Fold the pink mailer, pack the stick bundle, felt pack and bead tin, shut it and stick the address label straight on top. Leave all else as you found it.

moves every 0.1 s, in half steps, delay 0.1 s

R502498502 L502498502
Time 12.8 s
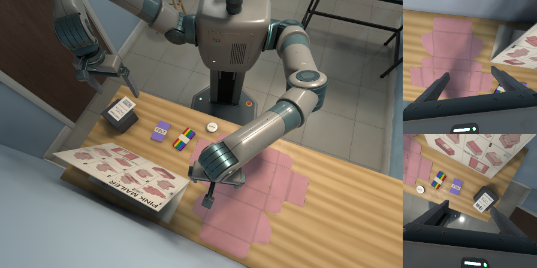C567 R411658358500600500401500515128e386591440 L498681280500600500401500515128e563626335

R502494502 L502494502
R502486502e500488494 L502486502e494492500
R502474502e500474494 L504474502e496480500
R504458502e500460494 L504460502e496464498
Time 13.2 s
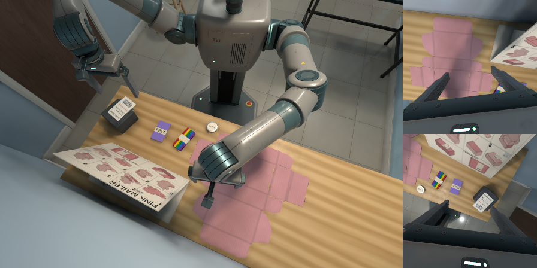C567 R411657358500600500401500515128e386591440 L498680280500600500401500515128e562626335

R504446502e502450494 L504446504e494456500
R504434502e504444494 L502436504e490448502
R502434502e504444494 L502434502e490446502
R502438502e502446494 L502438502e490448502
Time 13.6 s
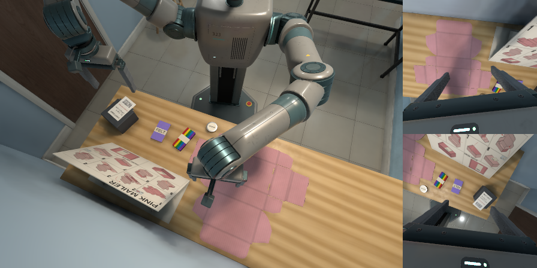C567 R411648358500600500401500515128e386583440 L498671280500600500401500515128e562618335

R502442502e500448494 L504442502e492452500
R502444502e500448494 L504444502e492452500
R504446502e500448492 L504446502e494452498
R504446502e500446494 L502446502e494452498
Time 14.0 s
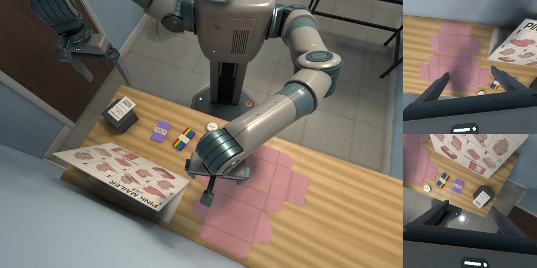C567 R411639358500600500401500515128e387574440 L498661280500600500401500515128e562609335

R504444502e500446492 L502446502e494450498
R502444502e500444494 L502444502e494450500
R502440502e500444494 L504442502e492448500
R502442502e500444494 L504442504e494448500
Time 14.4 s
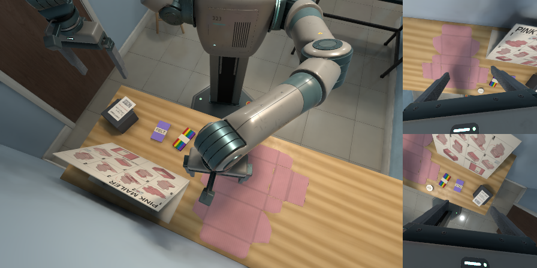C567 R411630358500600500401500515128e387565440 L498652280500600500401500515128e562600335

R504442502e500444494 L504442504e494448500
R504442502e500444494 L502442504e494450500
R504442502e500444494 L502442502e492450500
R502444502e500446494 L502444502e492450500
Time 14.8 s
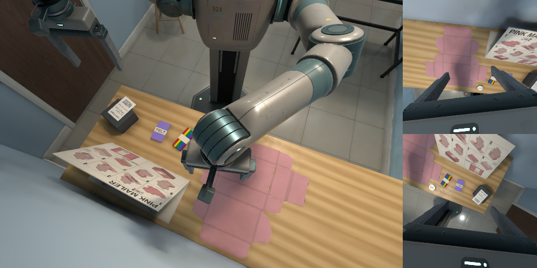C567 R411620358500600500401500515128e387555440 L498643280500600500401500515128e562590335

R502450502e498448492 L504450502e494452498
R502460502e496454492 L504462502e496460496
L504476502
R504488502
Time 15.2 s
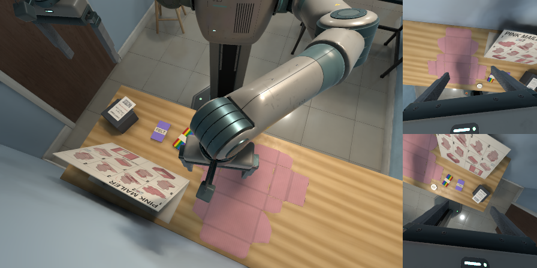C567 R411612358500600500401500515128e386546440 L498635280500600500401500515128e562581335

hold
hold
hold
hold
hold
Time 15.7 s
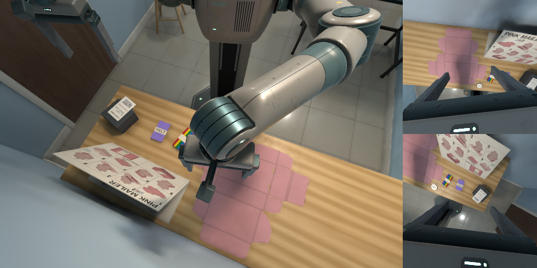C567 R411612358500600500401500515128e386545440 L498635280500600500401500515128e563580335

B500501500
B501507497
B504518492
B507530486
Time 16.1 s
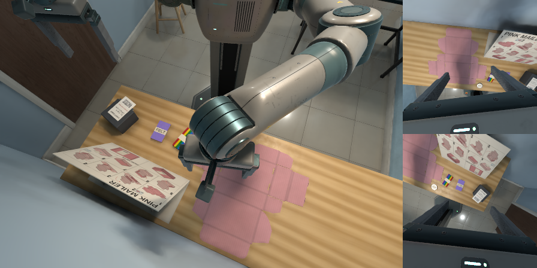C567 R412612358500600500401500516128e387545440 L498635279501600500401500516128e563580334

B510541481
B512550478
B513557475
B514562472
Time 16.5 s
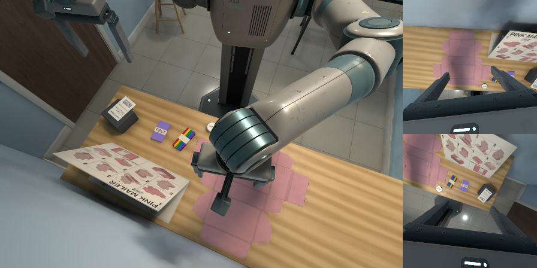C567 R425612357500600500402500521128e402544440 L507635273500600500402500521128e573580326

B515564470
B516564470
B515562472
B513558474
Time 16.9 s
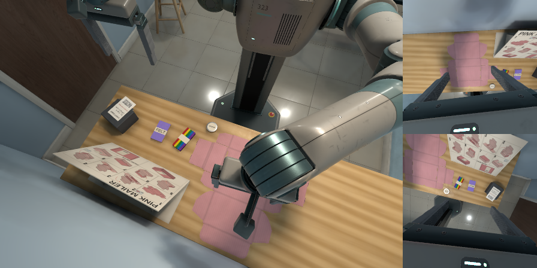C567 R442612356500600500405500530128e426545440 L516634265500600500405500530128e586580312

B512551477
B510542481
R498498506 B507532485
B504520490
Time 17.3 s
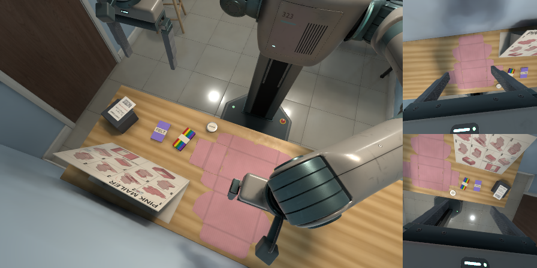C567 R455612352500600500407500536128e446545438 L524635257500600500407500536128e596580299

B502509496
hold
hold
hold
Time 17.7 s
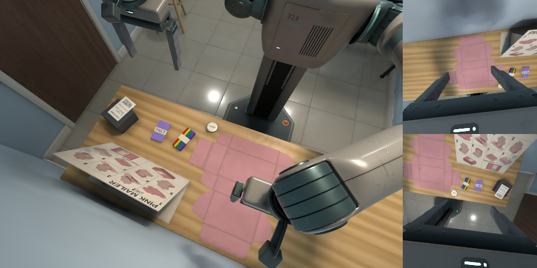C567 R457612352500600500407500537128e451545438 L524634256500600500407500537128e599580296

hold
hold
hold
hold
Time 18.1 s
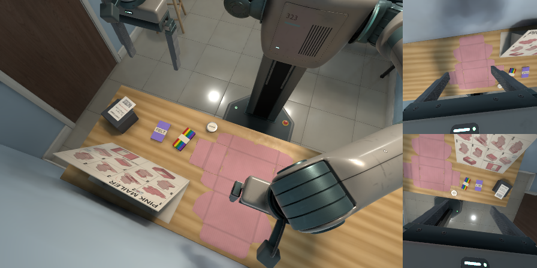C567 R457612352500600500407500537128e451545438 L524635256500600500407500537128e599580296

hold
hold
hold
hold
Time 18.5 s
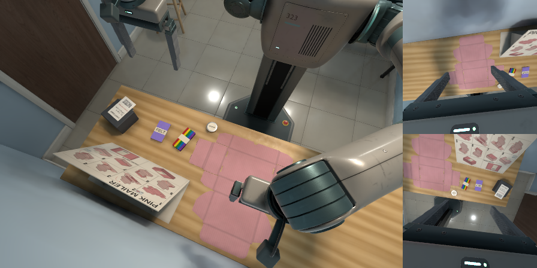C567 R456612352500600500407500537128e451545438 L524635257500600500407500537128e599580296

hold
R504498502
R500498504
R496498508
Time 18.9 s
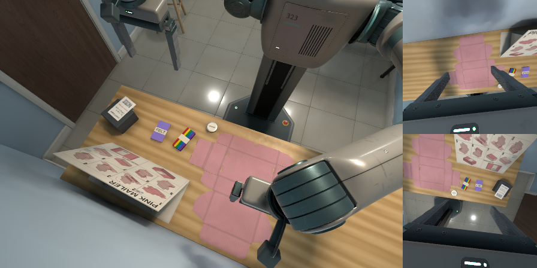C567 R457612352500600500407500537128e451545438 L524635256500600500407500537128e599580296

R492498512498502500500
R487500518498504498500
R483502524496504498500e491512524
R479502529496504498500e489514530
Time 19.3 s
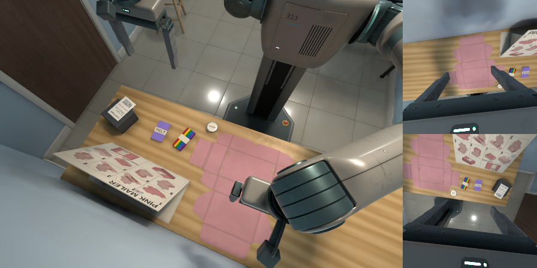C567 R455612354501600500408501538128e450546440 L524635256500600500407500537128e599580296

R477504533494504498500e489518536
R473506537494504496500e485524540
R471510539494506496500e483530544
R467512543494506494500e481534547
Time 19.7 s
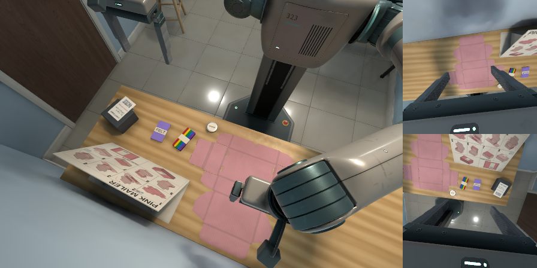C567 R450613360503600496409504540128e448549447 L524635256500600500407500537128e599580296

R467518547494506494500e479540549
R469524549494504492500e476546553
R471530549492504492500e476552553
R473534547492502492500e474560553
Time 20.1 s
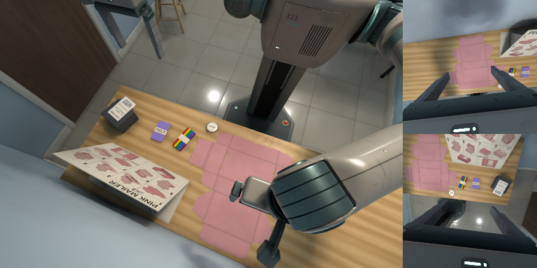C567 R443617368508599491410511543128e443558459 L524635256500600500407500537128e599580296

R477540545492500490500e475566551
R481546543492500488500e473574549
R487552538492498488500e471580545
R493558532490496488500e469586539
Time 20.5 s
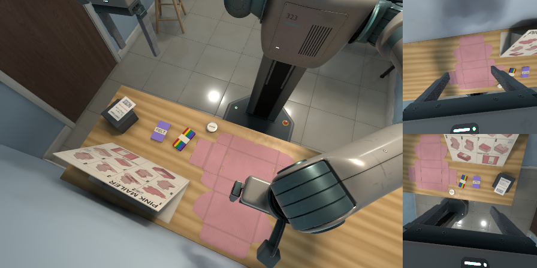C567 R439624374514598487411518543128e440567467 L524635256500600500407500537128e599580296

R499562524490492486500
R508566516490490486500
R516570508490488486500
R526570499490484486500e466604503
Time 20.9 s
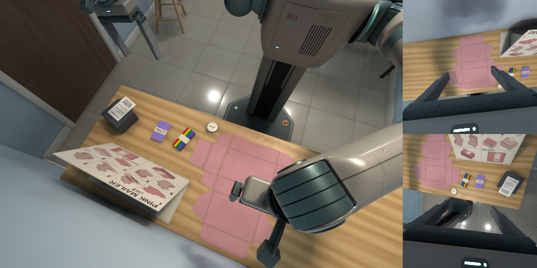C567 R439635378523596481412528537128e435583474 L524635256500600500407500537128e599580296

R534570489490482486500e464608491
R543568479490478486500e463610477
R549566469490476488500e463608463
R557562462488472490500e463610453
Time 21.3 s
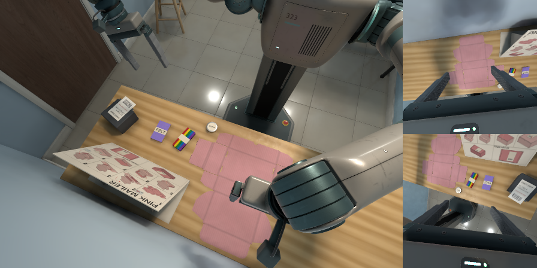C567 R444647376533592479411538526128e429600474 L524635256500600500407500537128e599580296

R567556454488468492500e466604441
R575550448488466492500
R582542444488464494500e470586417 Le492506502
R584536442488462496500e473574409
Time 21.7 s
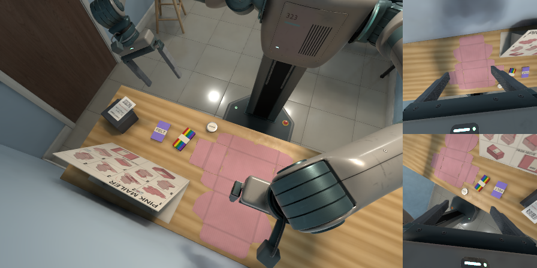C567 R455657368542589480410544507128e424616466 L524635256500600500407500537128e599580295

R588528440488460500500e477562401
R592522441488458502500e481552389
R596516443488458504500e485540388
R596510447488458508500e489526386
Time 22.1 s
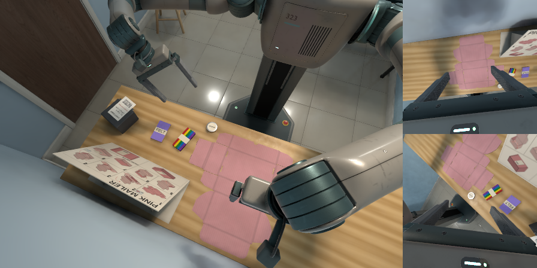C567 R469662358547587485412544483128e420628450 L524635256500600500407500537128e599580296

R593506451488456510500e493514384
R591502455488456512500e497502384
R587500460490456514500e501490386
R583498466490458516500e507482386
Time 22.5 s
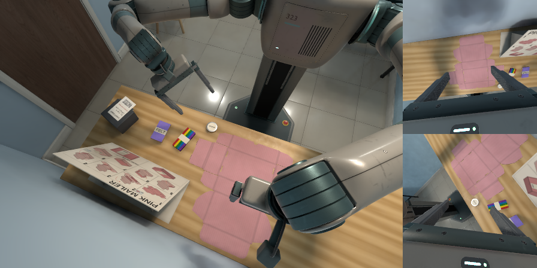C567 R486664348544589491418536455128e419630425 L524635256500600500407500537128e599580296

R577496470489460518500e511470392
R573494474489460520500e515462394
R567492478491462522500e517456398
R560494484491464522500e525450405
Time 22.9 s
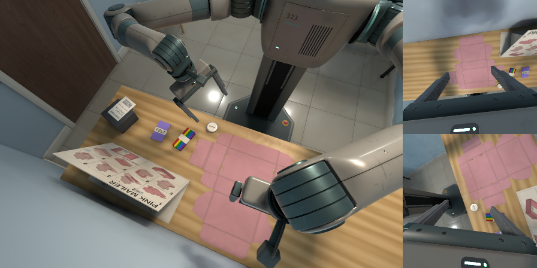C567 R498663344535593496428524435128e421624407 L524635256500600500407500537128e599580296

R554494486493466522500e524446413
R546494489493468522500e526442423
R540494491493470522500e528444429
R534494493493472524500e530444433
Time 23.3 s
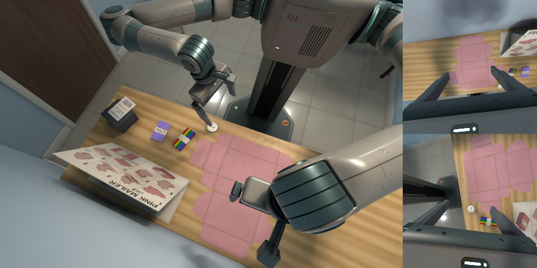C567 R505663341525597498438514423128e424617397 L524635256500600500407500537128e599580296

R528494495493474522500e532444441
R524494497495476522500e530448447
R520494497495480520500e529450455
R516496498495482518500e527454463
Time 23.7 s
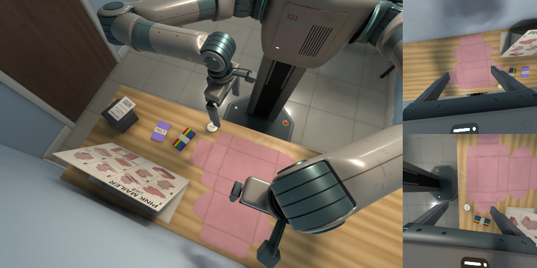C567 R510662340513599497449504414128e429607387 L524635256500600500407500537128e599580296

R512496498495484518500e525458467
R510496500498486516500e523464471
R508496500498488514500e521470475
R508496500498490510500e516476482
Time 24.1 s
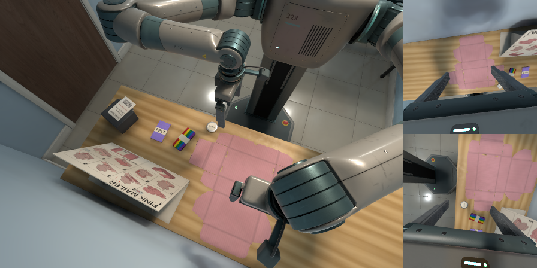C567 R511662340503600496457498410128e433600381 L524635256500600500407500537128e599580296

R506496500498492508500e514480486
R504496500500494506500
hold
hold
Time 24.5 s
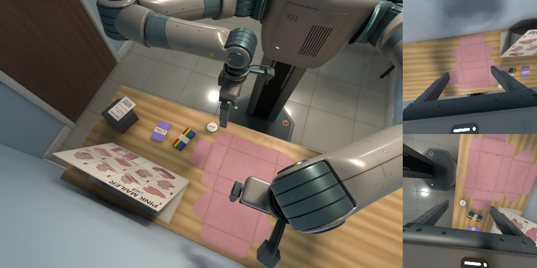C567 R512662340499600495462495408128e436596378 L524635256500600500407500537128e599580296

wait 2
R504496502
R506496504
hold
R506496502
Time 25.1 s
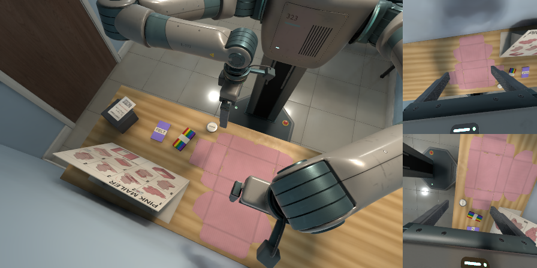C567 R512661340499600496462495408128e436595378 L524635256500600500407500537128e599580296

hold
hold
hold
R540498485500500502462 L523502537500500500460
R579500468 L542506571500500500460
